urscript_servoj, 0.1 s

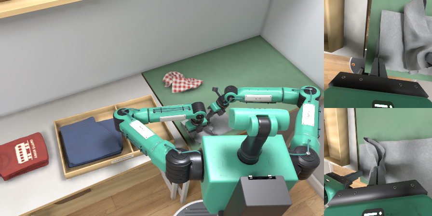R joints 88 27 -100 105 -82 53 -141, 520 37 852, -7 49 -87, 55 -71 -44, 2. L joints 72 39 -86 126 75 -92 110, 427 118 821, -1 -1 -100, 41 -91 0, 2. Torso joints 558. Base. Camera -506 367 2166, 64 -4 -76, -4 -100 3
servoj([1.5395, 0.4775, -1.7480, 1.8280, -1.4382, 0.9169, -2.4661]) # right
rq_move(251) # right
servoj([1.2613, 0.6809, -1.4954, 2.1926, 1.3100, -1.6055, 1.9194]) # left
rq_move(251) # left
set_torso([0.558])
set_base([0.000, 0.000, 0.0000])

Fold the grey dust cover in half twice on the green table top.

servoj([1.5418, 0.4784, -1.7456, 1.8288, -1.4346, 0.9191, -2.4667]) # right
rq_move(255) # right
servoj([1.2736, 0.7155, -1.5115, 2.2039, 1.3142, -1.5875, 1.9017]) # left
rq_move(255) # left
set_torso([0.556])
set_base([0.000, 0.000, 0.0001])
